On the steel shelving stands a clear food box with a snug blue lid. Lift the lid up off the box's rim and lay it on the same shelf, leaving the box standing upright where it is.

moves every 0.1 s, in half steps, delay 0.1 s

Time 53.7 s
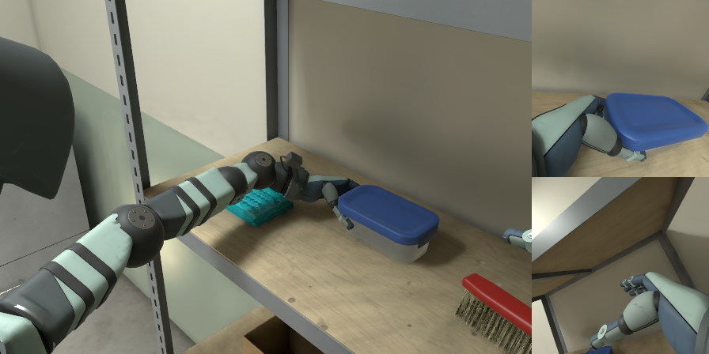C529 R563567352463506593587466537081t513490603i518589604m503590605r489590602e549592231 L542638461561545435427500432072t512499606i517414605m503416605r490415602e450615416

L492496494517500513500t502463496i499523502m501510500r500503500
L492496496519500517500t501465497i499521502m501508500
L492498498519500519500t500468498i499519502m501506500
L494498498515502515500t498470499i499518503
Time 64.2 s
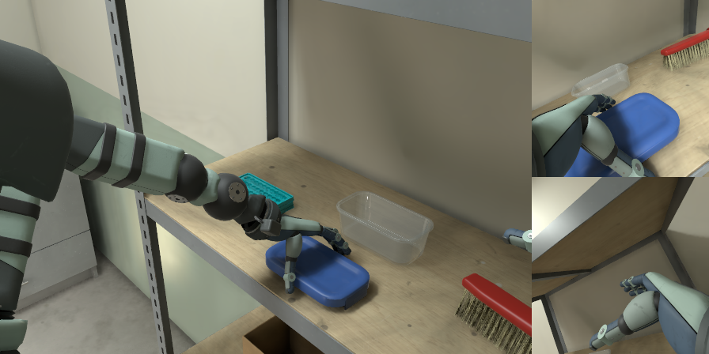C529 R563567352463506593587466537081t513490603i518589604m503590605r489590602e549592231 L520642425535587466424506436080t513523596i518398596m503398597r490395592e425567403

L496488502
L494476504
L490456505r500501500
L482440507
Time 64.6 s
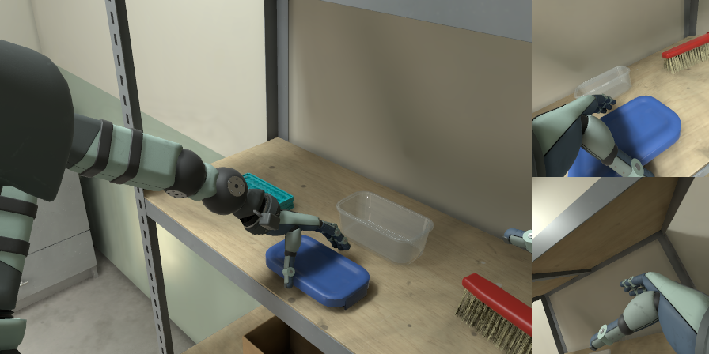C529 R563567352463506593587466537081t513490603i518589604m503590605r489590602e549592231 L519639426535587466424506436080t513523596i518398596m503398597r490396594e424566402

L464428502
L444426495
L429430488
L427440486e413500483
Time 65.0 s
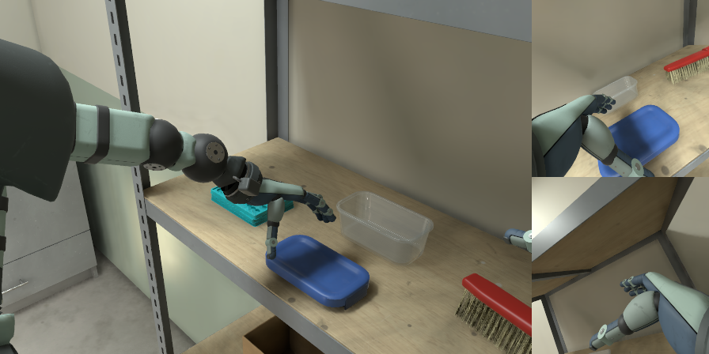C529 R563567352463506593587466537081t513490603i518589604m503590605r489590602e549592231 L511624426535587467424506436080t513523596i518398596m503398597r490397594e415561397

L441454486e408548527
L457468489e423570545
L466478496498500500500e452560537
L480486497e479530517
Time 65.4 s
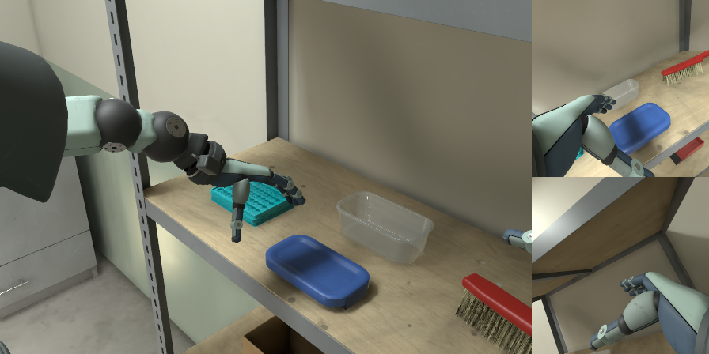C529 R562567352463506593587466537081t513490603i518589604m503590605r489590602e549592231 L500615424536587467424507436080t513523596i518398596m503398597r490397594e397568399

Le496510506
hold
hold
hold
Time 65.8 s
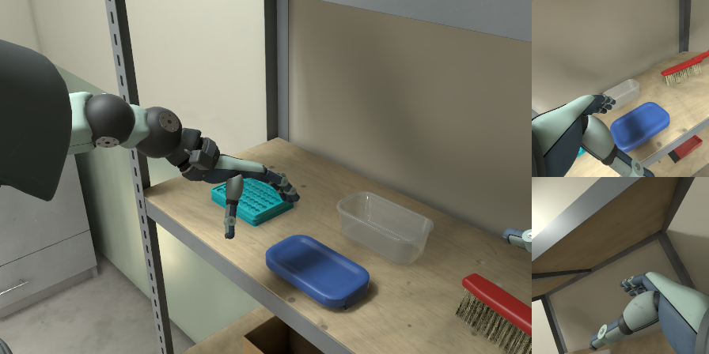C529 R563567352463506593587466537081t513490603i518589604m503590605r489590602e549592231 L499614424536587467424507436080t513523596i518398596m503398597r490397594e394572402

L498500500
hold
L500500500
L500500498
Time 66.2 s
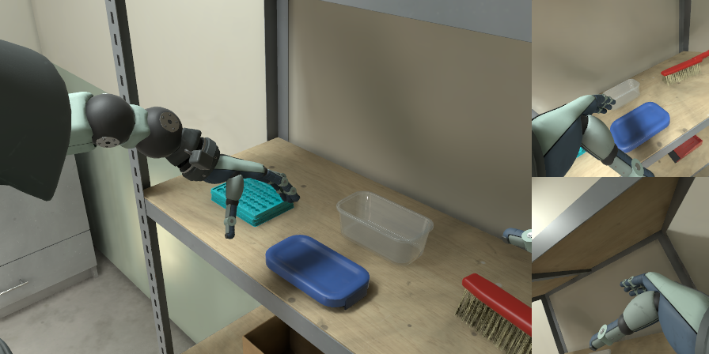C529 R563567352463506593587466537081t513490603i518589604m503590605r489590602e549592231 L499614424536587466424507436080t513523596i518398596m503398597r490397594e394572402

hold
hold
hold
hold
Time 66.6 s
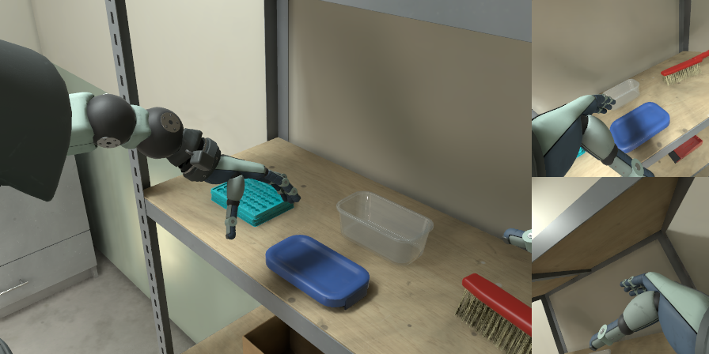C529 R563567352463506593587466537081t513490603i518589604m503590605r489590602e549592231 L499614424536587467424507436080t513523596i518398596m503398597r490397594e394572402

hold
hold
hold
hold
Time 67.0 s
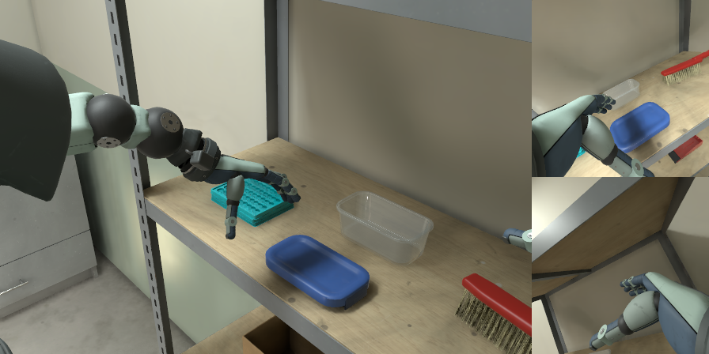C529 R563567352463506593587466537081t513490603i518589604m503590605r489590602e549592231 L499614424536587467424507436080t513523596i518398596m503398597r490397594e394572402

hold
hold
hold
hold
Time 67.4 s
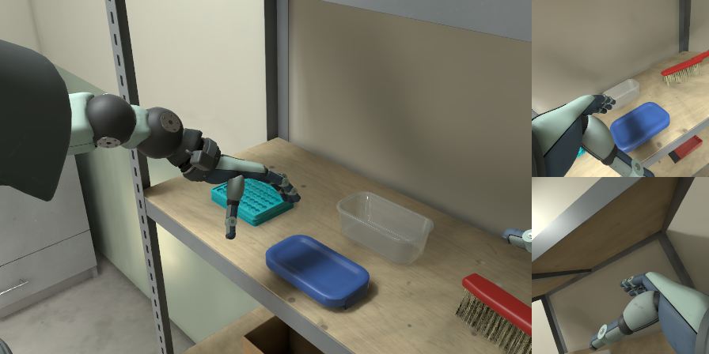C529 R563567352463506593587466537081t513490603i518589604m503590605r489590602e549592231 L499614424536587467424507436080t513523596i518398596m503398597r490397594e394572402

done
